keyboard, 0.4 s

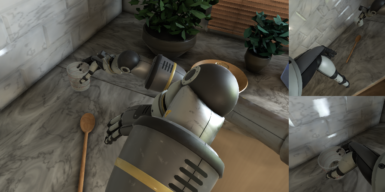R -194 561 717, -77 60 -23, -29 0 96, 68, tips 13 0 105, 17 82 105, 3 80 105, -11 77 102, -24 77 91. L 12 390 298, 0 100 0, 92 0 -40, 81, tips 13 10 103, 18 -89 104, 3 -89 105, -11 -90 102, -24 -88 86. Camera 657, 4 67 74, 100 -5 0

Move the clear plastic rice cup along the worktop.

R> d59 r2 s33 q13 x15
